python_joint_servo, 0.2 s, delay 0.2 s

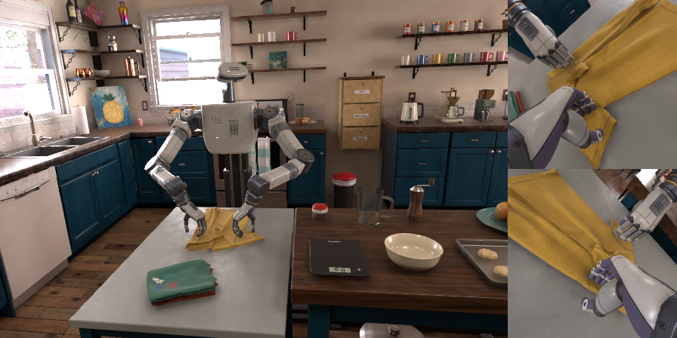R joints 50 20 -55 69 70 -78 -59, 570 -90 823, 2 -22 -98, -7 97 -22, 39, tips 15 20 124, 21 73 125, 4 74 125, -13 75 122, -28 77 109. L joints 52 32 -63 76 77 -70 -52, 561 147 821, -2 22 -98, -7 97 22, 40, tips 15 -19 124, 21 -74 125, 4 -74 125, -12 -75 121, -27 -77 109. Torso joints 746. Base. Camera 1918 366 1481, -96 -12 -27, -12 99 -4
right.servo_j([0.865, 0.354, -0.966, 1.210, 1.216, -1.365, -1.037])
right.gripper.move(0.039)
right.move_thumb(0.015, 0.020, 0.124)
right.move_index(0.021, 0.073, 0.125)
right.move_middle(0.004, 0.074, 0.125)
right.move_ring(-0.013, 0.075, 0.122)
right.move_little(-0.028, 0.077, 0.109)
left.servo_j([0.901, 0.551, -1.106, 1.324, 1.346, -1.229, -0.903])
left.gripper.move(0.040)
left.move_thumb(0.015, -0.019, 0.124)
left.move_index(0.021, -0.074, 0.125)
left.move_middle(0.004, -0.074, 0.125)
left.move_ring(-0.012, -0.075, 0.121)
left.move_little(-0.027, -0.077, 0.109)
torso.move(0.746)
base.move(0.000, 0.000, 0.000)

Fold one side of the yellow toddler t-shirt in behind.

right.servo_j([0.863, 0.353, -0.967, 1.205, 1.214, -1.362, -1.040])
right.move_index(0.021, 0.074, 0.125)
right.move_ring(-0.013, 0.074, 0.122)
left.servo_j([0.896, 0.564, -1.102, 1.328, 1.350, -1.228, -0.913])
left.move_index(0.020, -0.074, 0.126)
left.move_little(-0.027, -0.076, 0.109)
